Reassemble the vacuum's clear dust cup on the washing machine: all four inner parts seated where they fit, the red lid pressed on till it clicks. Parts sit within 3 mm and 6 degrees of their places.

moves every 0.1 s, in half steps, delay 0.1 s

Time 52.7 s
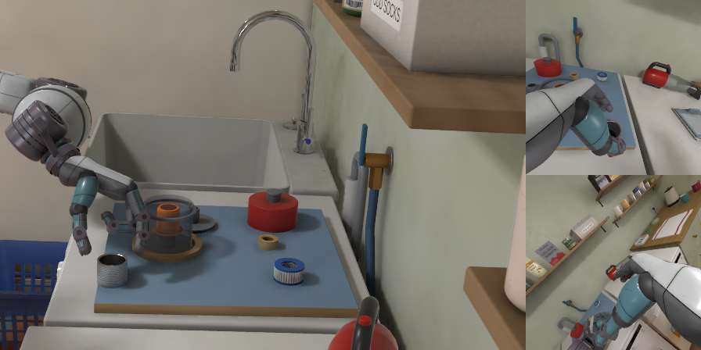C520 R368588559574533558561504421119t521486652i530630654m506630655e264669513 L444660587518573434404500473046t521487653i521397655m508446593e389642727

hold
hold
L500512502t500498500i500501500
L500522502t500495500i500504500
L500528500t500495500
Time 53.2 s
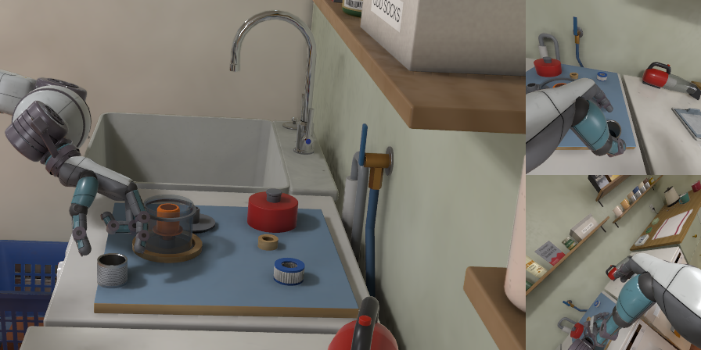C520 R368588559574533558561504421119t521486652i530630654m506630655e264669513 L444661587518573434404500473045t521487653i521397655m508446593e389643727

L500524500t500495500i500504500
L500518500t500496500i500505500
L500510500t500496500i500505500
Lt500497500i500505500
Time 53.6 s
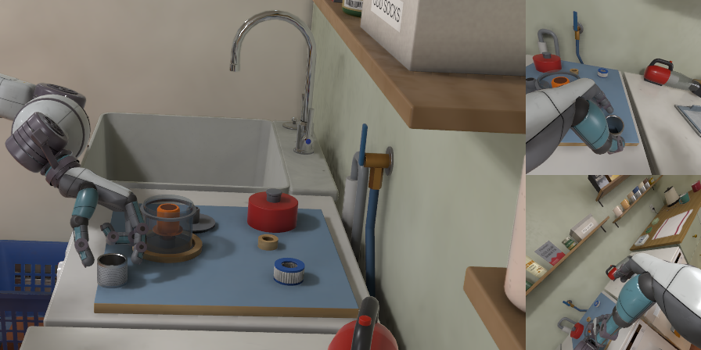C520 R368588559574533558561504420119t521486652i530630654m506630655e264669513 L444666587518573434404500473037t521481653i522402655m508446593e388646727

Lt500497500i500506500
L500500500t500496500i500506500
Lt500496500i501506500
Lt500496500i500501500
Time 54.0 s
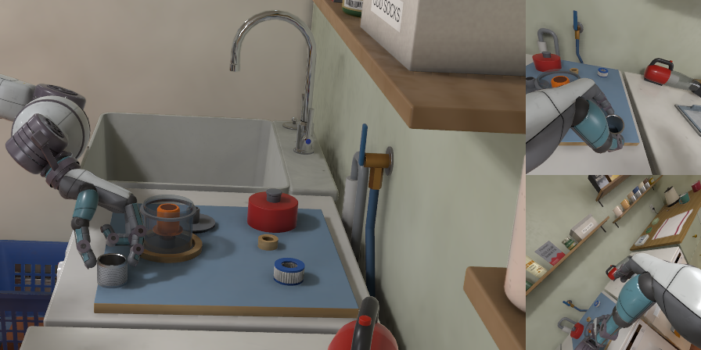C520 R368588559574533558561504421119t521486652i530630654m506630655e264669513 L444666587518573434404500473030t521477653i522408655m508446593e388646727

Lt500498499i500504499
Lt501495499i501508499m500500497
Lt501492499i502512498m500501496
L500496500t501491499i501510498
L500478500t501489498i501510498m500500496e504482500
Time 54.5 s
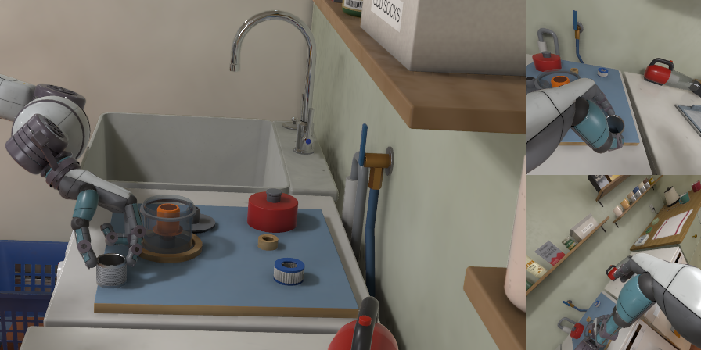C520 R368588559574533558561504421119t521486652i530630654m506630655e264669513 L444666587518573434404500473027t521477653i522411655m509447589e388646727

L502456504t501489499m500500496e508468501
L507426515500498500500m500500496e510456507
L512410529500496500500m500500496e509452513
L522406550500494500500e508450527
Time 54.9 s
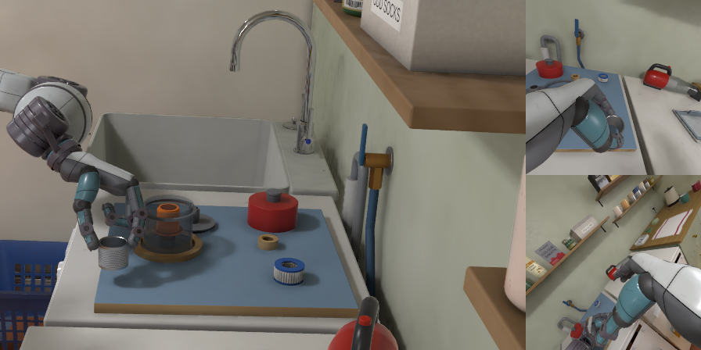C520 R368588558574533558561504421119t521486652i530630654m506630655e264669513 L445656588519573434404500472027t521477653i522411655m509446585e389641727

L531420568502490500500m500500496e505456542
L542440585502488500500e502468554
L549456596500486500500m500499497e498478562
L551476602500486500500e493490570
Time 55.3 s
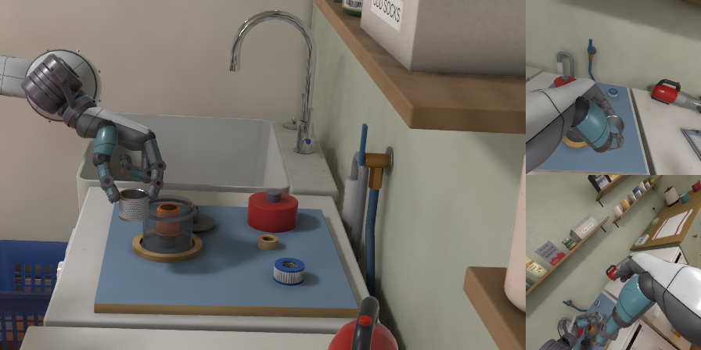C520 R368588559574533558561504421119t521486652i530630654m506630655e264669513 L452641603524573436406500465027t521477653i522411655m509446581e390632735

L549484598500486500500e491492566
L538506581500488500500m500499499e490504553
L528522558500490500500e491512537
L516522531
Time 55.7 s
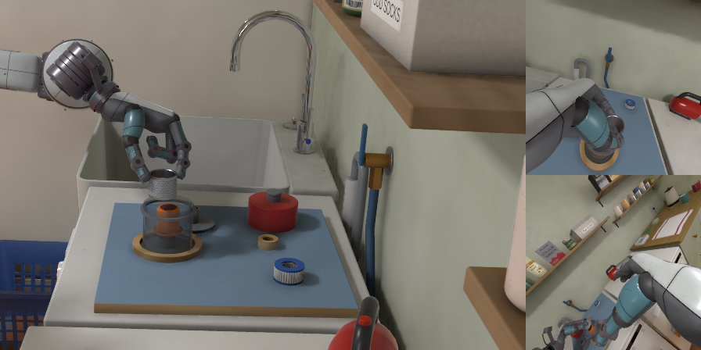C520 R368588559574533558561504421119t521486652i530630654m506630655e264669513 L461639622529573438410500457028t521476653i522411655m509445579e389631748

hold
L502500500
hold
hold
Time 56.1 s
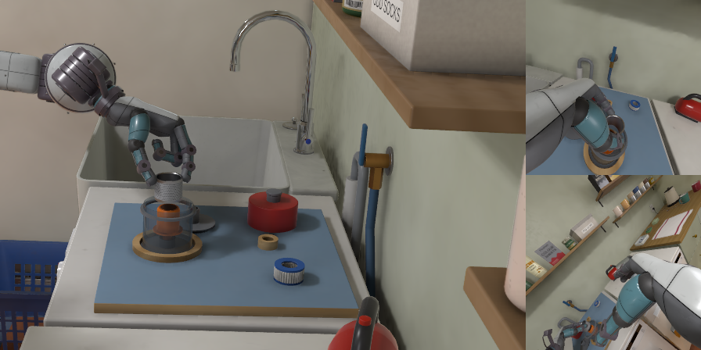C520 R368588558574533558561504421119t521486652i530630654m506630655e264669513 L463641624530573439410500456028t521477653i522411655m509444579e388633751

hold
L500510500
L500520500
L500526500
L502524500
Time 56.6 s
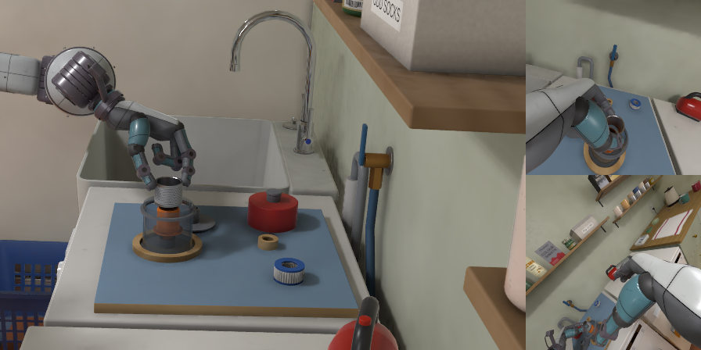C520 R368588559574533558561504420119t521486652i530630654m506630655e264669513 L463644624530573439410500455028t521477653i522411655m509444579e388634751

L500526500
L500526500e498510504
L500520500e498506506
L500512500e500500500
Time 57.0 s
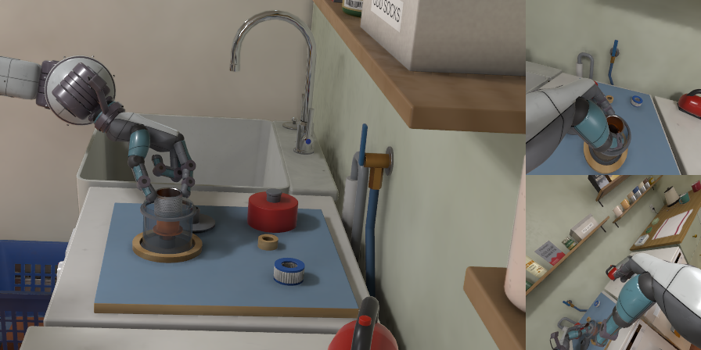C520 R368588559574533558561504421119t521486652i530630654m506630655e264669513 L463649624530573439410500455028t521477653i522411655m509444579e387637751

Le500502500
hold
hold
hold
L500500500t501495499i501505499
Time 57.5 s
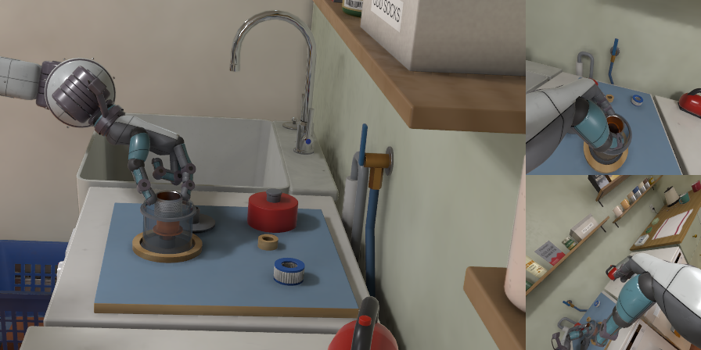C520 R368588559574533558561504421119t521486652i530630654m506630655e264669513 L463651624530573439410500455028t521477653i522411655m509444579e387638752

Lt499500500i500501500
Lt500501500i500499500
hold
Lt501501500i500499500
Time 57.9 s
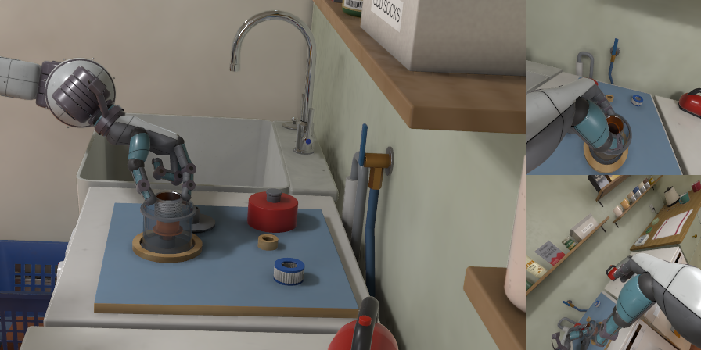C520 R368588559574533558561504421119t521486652i530630654m506630655e264669513 L463651624530573439410500455031t521478654i522410655m509444579e387638752

Li500499500
Lt500505500i499495500m500500501
Lt500503500m500501506
Lt500501500m500500507
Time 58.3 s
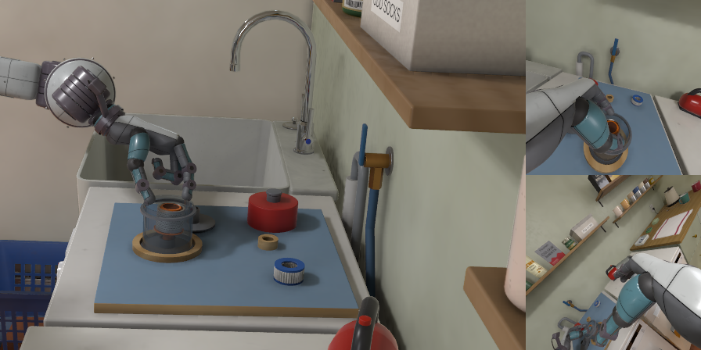C520 R368588559574533558561504421119t521486652i530630654m506630655e264669513 L463651624530573439410500456035t521481654i521407655m509445579e387638752

Li500498500m500500507
L502492506500498500500m500500507
L505478516m500501506
L511470539500494500500m500501505
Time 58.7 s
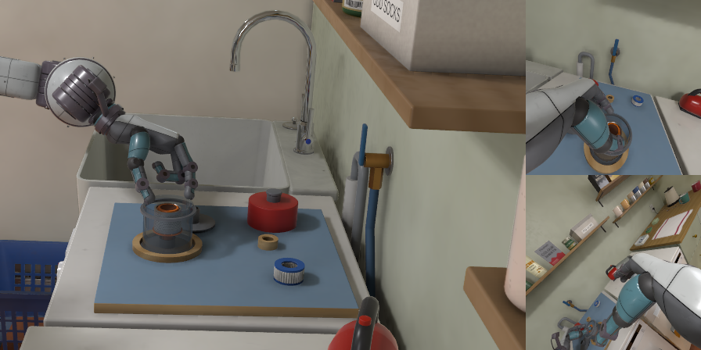C520 R368588559574533558561504420119t521486652i530630654m506630655e264669513 L463650625531573439411500455036t522481653i521404655m509445589e387637752

L521472566500490500500e491484541
L528484588500488500500e486488555
L531496596500488500500e481496563
L528526588500488500500e480514557
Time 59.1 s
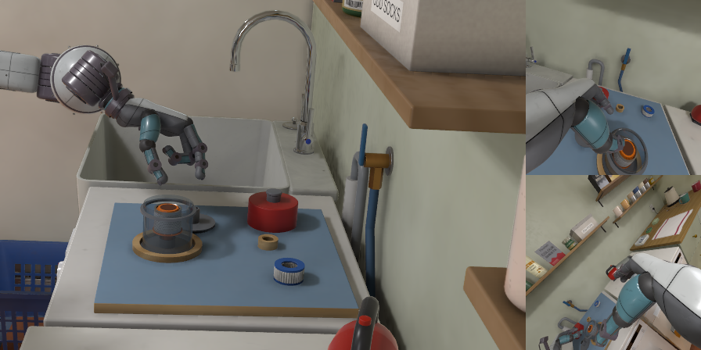C520 R368588559574533558561504421119t521486652i530630654m506630655e264669513 L468645639535573441414500449035t522481654i521404655m509446593e386635759

L523556570500490500500e479530545
L515576545500492500500e482538531
L508572523500496500500e487534515
L503554508
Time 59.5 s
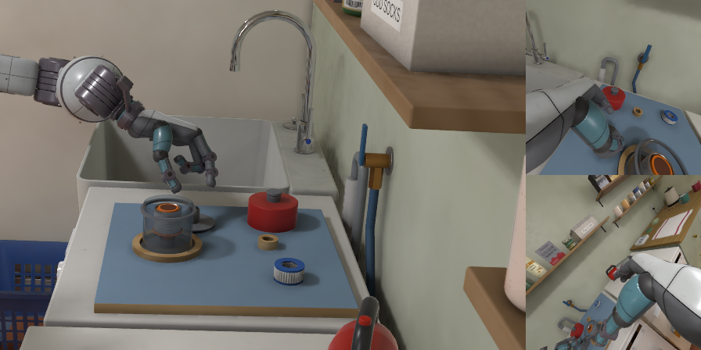C520 R368588559574533558561504421119t521486652i530630654m506630655e264669513 L472656652538573443417500444035t522481653i521404655m509446593e381639769

L500526500
hold
hold
L500500500
hold
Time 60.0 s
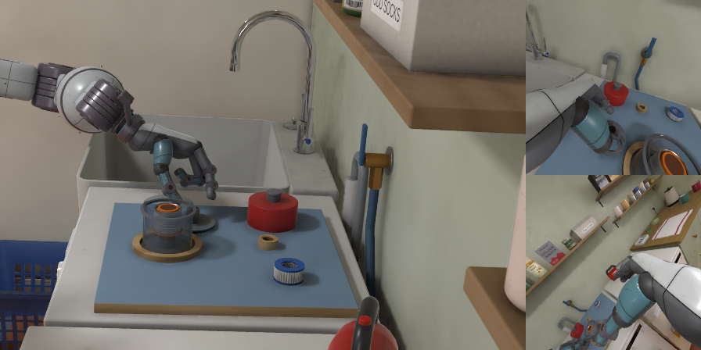C520 R368588559574533558561504421119t521486652i530630654m506630655e264669513 L472661652539573444418500443035t522481653i521404655m509446593e380643770

hold
L500510500t500496500i500504500
L500522500t500494500i501505500
L500530500i501505500
L500528500t500495500i501505500
L500524500t500496500i500505500
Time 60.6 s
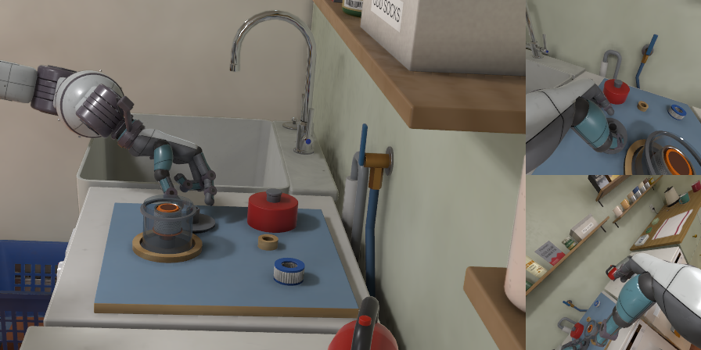C520 R368588559574533558561504420119t521486652i530630654m506630655e264669513 L472665652538573444417500444028t522476654i522408655m509446593e380645770

L500520500t500496500i500505500e498504502
L500512498t500495500i500505500
L500506500t499495500i500505500
Lt500495500i501505500
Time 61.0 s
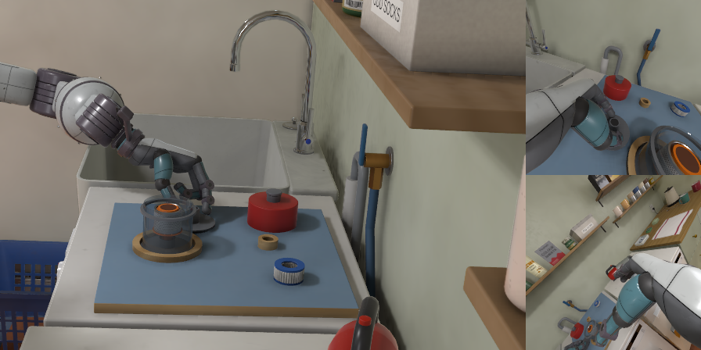C520 R368588559574533558561504420119t521486652i530630654m506630655e264669513 L472669652539573444417500444019t522470654i523415655m509446593e379647770

Lt500495500i501505500
Lt500495500i501505500
Lt500495500i500505500
Lt500498500i500505500
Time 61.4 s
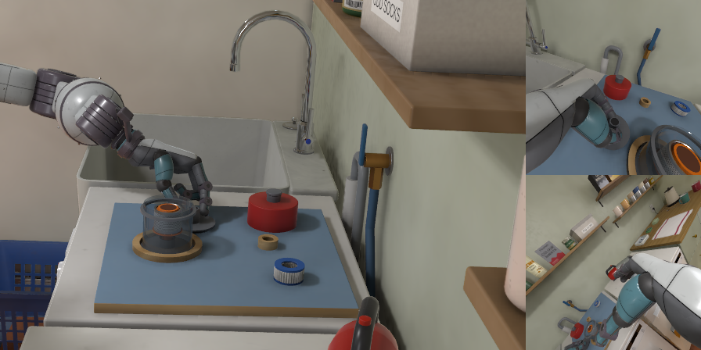C520 R368588559574533558561504421119t521486652i530630654m506630655e264669513 L472669652539573444417500443012t522465654i524420655m509446593e379647770

Lt501493498i501507498m500500499
Lt501485495i502514495m500500496
Lt502477493i503520493
L500496500t502479493m500500496
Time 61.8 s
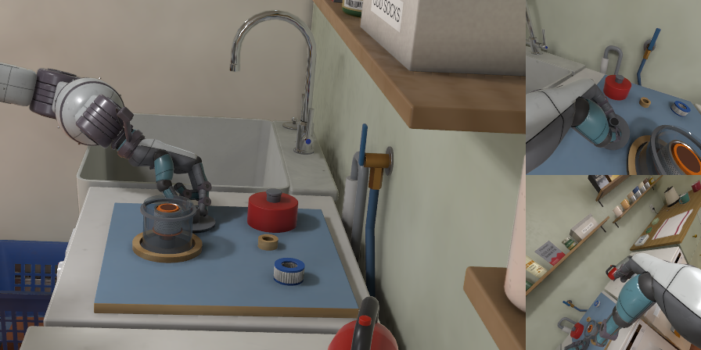C520 R368588559574533558561504421119t521486652i530630654m506630655e264669513 L472669652539573444418500443009t522463653i523422654m509446590e379647770

L500482500t502479494m500500496
L500460498m500500496
L500434498m500500496e510466497
L498414496e515454493
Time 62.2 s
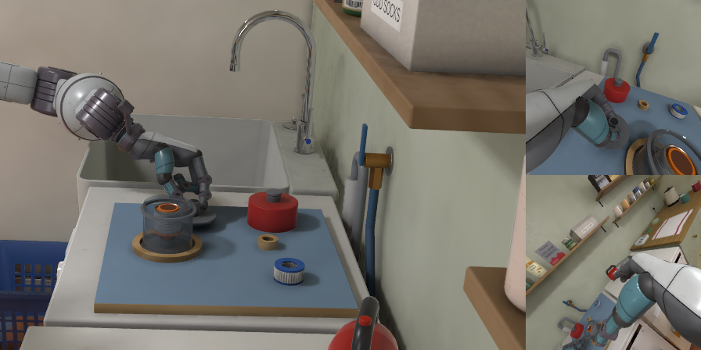C520 R368588559574533558561504421119t521486652i530630654m506630655e264669513 L472664652539573444417500444008t521463653i523422655m509446585e380646770

L496400494m500500496e515448493
L493396485500502500500e515446489
L492396477500504500500m500500496e518444479
L489406463502506500500e518448469
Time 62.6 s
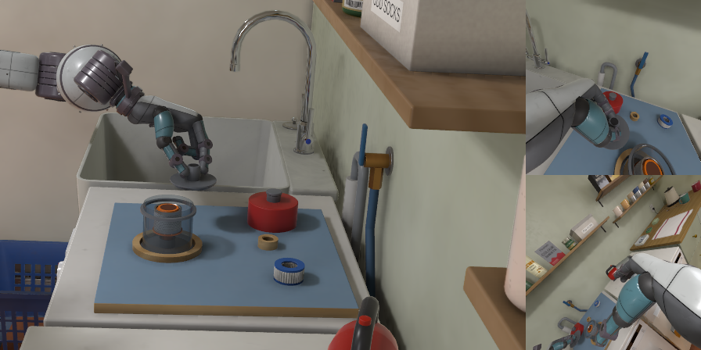C520 R368588559574533558561504420119t521486652i530630654m506630655e264669513 L471644650538573443417500444008t521462653i523422655m509446581e382636768

L482440441502508500500m500499498e519466457
L476480420500512500500e518486449
L472524412500512500500e514512449
L476544418500512500500e509524455
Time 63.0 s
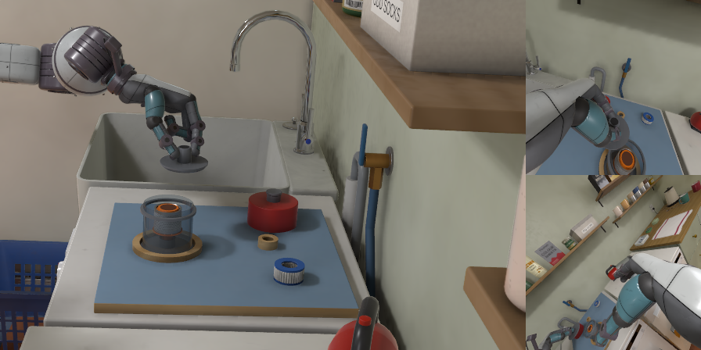C520 R368588559574533558560504420119t521486652i530630654m506630655e264669513 L467634637534573441414500450009t521462653i523422655m509445579e386629760

L479552434500510500500e507528462
L485544453498506500500e504522472
L492528475498504500500
L497512490
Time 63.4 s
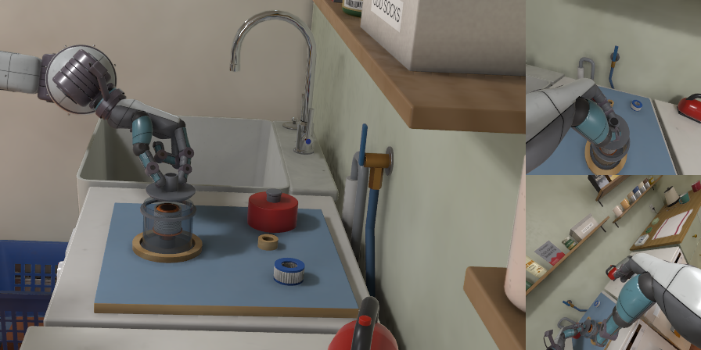C520 R368588559574533558561504420119t521486652i530630654m506630655e264669513 L463644625531573439411500455009t521462653i523422655m509445579e388633752

hold
hold
hold
L500506500
L498512498
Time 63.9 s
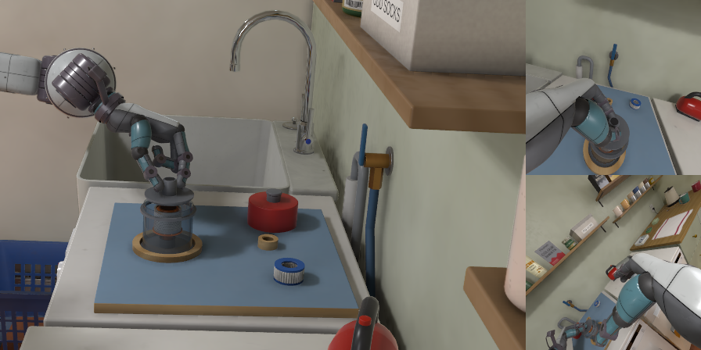C520 R368588559574533558561504420119t521486652i530630654m506630655e264669513 L463645624530573439410500456009t521462653i523422655m509445579e388634751

L498516498
L500514500
L500516500
L500518500
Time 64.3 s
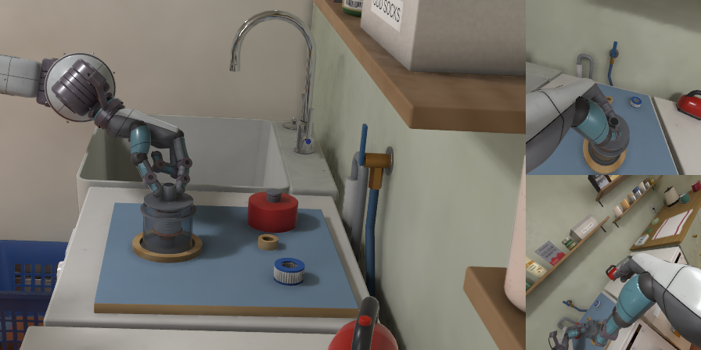C520 R368588559574533558561504421119t521486652i530630654m506630655e264669513 L463648624530573439410500456009t521462653i523422655m509445579e387636751

L500520500
L500524500
hold
hold
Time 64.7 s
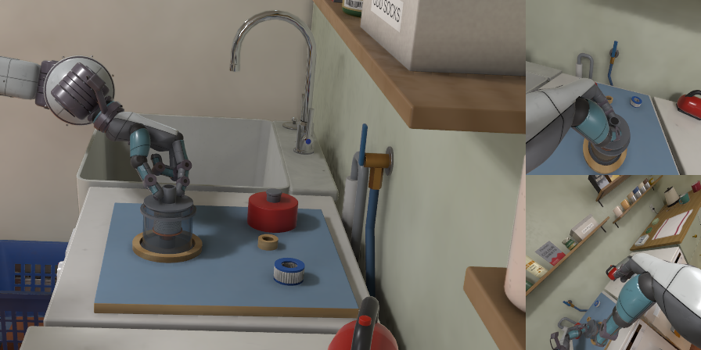C520 R368588559574533558561504420119t521486652i530630654m506630655e264669513 L463649624531572438410500456008t522462653i523422655m509445579e387637752

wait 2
L500514498t500490497i501510497
L500510498t500501500i500501500
L502508498i500499500
L502504498
L500502500t500501500i500499500
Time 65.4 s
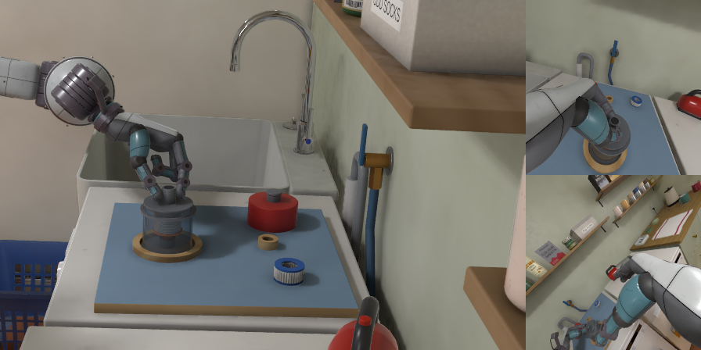C520 R368588559574533558561504421119t521486652i530630654m506630655e264669513 L463649624531573439410500456011t523464653i523421655m509445579e387638751

L500498500
L500498500t500505500i499495500m500500501
L500496500t499509500i498490500m500501507e502490500
L500496500t499511500i498488500m500500507
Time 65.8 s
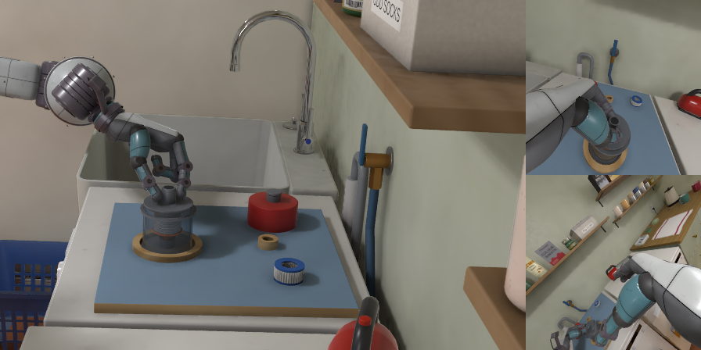C520 R368588559574533558561504420119t521486652i530630654m506630655e264669513 L463649624530573439410500456014t523466653i523419655m509445579e387638751

L500490500t499511500i499489500m500500507
L500472500t500510500i500490500m500500507
L508454497t500511500i500490500m500500506
L539458483500502500500t500509500i500492500m500500505e510468473
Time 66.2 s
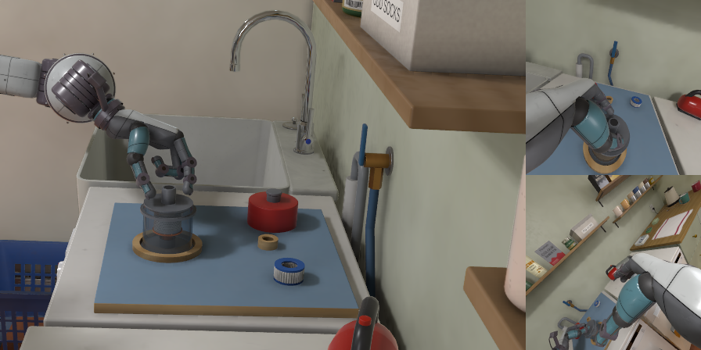C520 R368588559574533558561504420119t521486652i530630654m506630655e264669513 L463647624530573439410500456034t521479653i522404655m509446588e388636751

L575478467500506500500e511476455
L601504459498508498500e510490445
L609522456498508498500e509500432
L611530458498508498500e507502424
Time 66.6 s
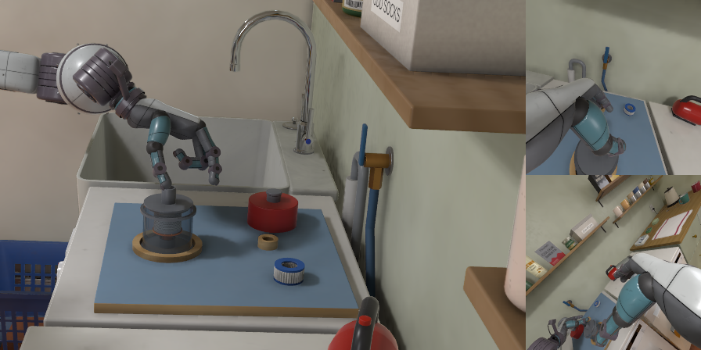C520 R368588559574533558560504420119t521486652i530630654m506630655e264669513 L475641618528573438409500459046t521488653i522397655m509446593e390631743

L607530458496508498500e506500420
L605536457496506498500e503500410
L605542457496506498500e499500398
L597548459498506498500e494492393
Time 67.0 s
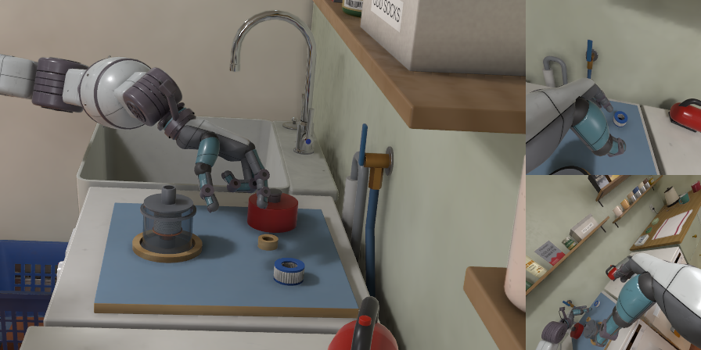C520 R368588559574533558560504420119t521486652i530630654m506630655e264669513 L497648609524572435406499465046t521488653i522397655m509446593e391630726

L587552464498506496500e494476391
L570554471e487472399
L553556482498500496500e485482407
L533546490e485494431
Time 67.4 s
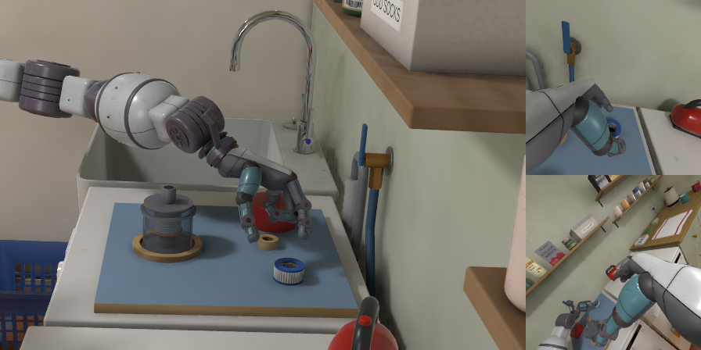C520 R369588558574533558560504420119t521486652i530630654m506630655e264669513 L515658602521571433405499470046t521488653i522397655m509446593e389626704

L516524497e492498465
L506508500
hold
hold
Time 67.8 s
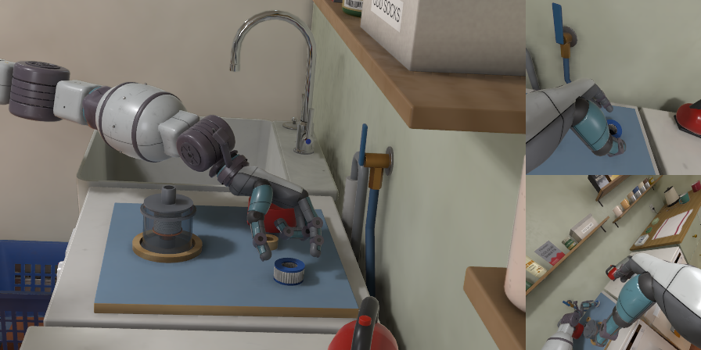C520 R368588559574533558561504421119t521486652i530630654m506630655e264669513 L519664600521571433405500469046t521488653i522397655m509446593e387625695

hold
hold
L500502500t500497500
L500514500t500494500i500503500
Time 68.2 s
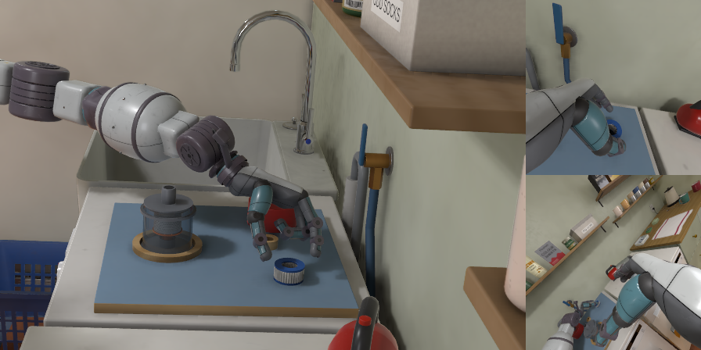C520 R368588558574533558561504420119t521486652i530630654m506630655e264669513 L519664600522571433405500469046t521488653i522397655m509446593e387625694

L500528500t500493500i500504500
L500536498i500504500
L500532500t500496500i500505500
L500522500t500497500i500505500
